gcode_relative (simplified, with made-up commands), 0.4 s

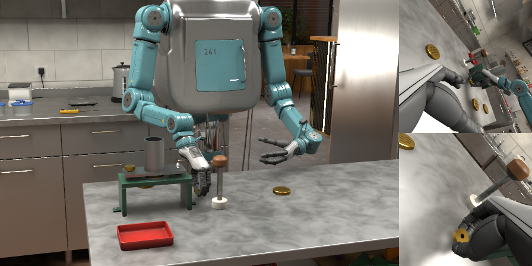R 444 -219 18, 0 0 -100, 99 12 0, 22, tips 15 27 124, 21 65 125, 4 63 125. L 326 70 97, -37 -92 13, -87 39 31, 96, tips 15 12 123, 21 -106 124, 4 -106 125. Base. Camera 1802 -787 556, -90 37 -23, 38 92 1

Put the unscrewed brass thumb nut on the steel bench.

T1 G91 G1 X0.3 Y0.4 Z-2.1 A0.0 B0.0 C0.0 S7.1
T1 M100 (thumb) -1.0 -10.6 3.4
T1 M100 (index) 0.8 7.5 2.5
T1 M100 (middle) -0.3 3.3 2.2
